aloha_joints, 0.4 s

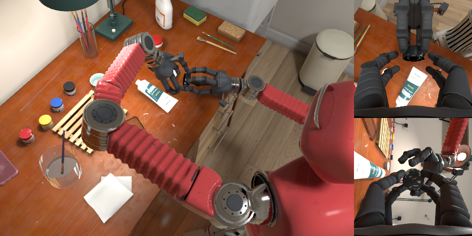R joints 51 10 -55 81 127 -25 -93, 581 194 158, 23 96 14, -20 -9 98, 30, tips 19 -22 146, 18 24 147, -18 22 146, -18 -21 147. L joints 112 51 -111 84 135 -65 2, 589 220 153, -1 -60 -80, -95 25 -18, 62, tips 19 39 146, 18 -39 147, -18 -39 147, -18 38 147. Torso joints 324. Camera -187 454 1122, 53 -16 -83, -22 -97 4
[1.956, 0.886, -1.944, 1.459, 2.356, -1.142, 0.029, 0.49, 0.019, 0.039, 0.146, 0.018, -0.039, 0.147, -0.018, -0.039, 0.147, -0.018, 0.038, 0.147, 0.888, 0.170, -0.964, 1.416, 2.215, -0.431, -1.631, 0.24, 0.019, -0.022, 0.146, 0.018, 0.024, 0.147, -0.018, 0.022, 0.146, -0.018, -0.021, 0.147, 0.324]

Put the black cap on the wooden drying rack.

[1.956, 0.886, -1.944, 1.459, 2.356, -1.143, 0.029, 0.30, 0.019, 0.025, 0.146, 0.018, -0.025, 0.147, -0.018, -0.025, 0.147, -0.018, 0.025, 0.147, 0.888, 0.170, -0.964, 1.416, 2.215, -0.431, -1.631, 0.12, 0.018, -0.018, 0.146, 0.019, 0.018, 0.146, -0.017, 0.016, 0.145, -0.017, -0.017, 0.145, 0.324]
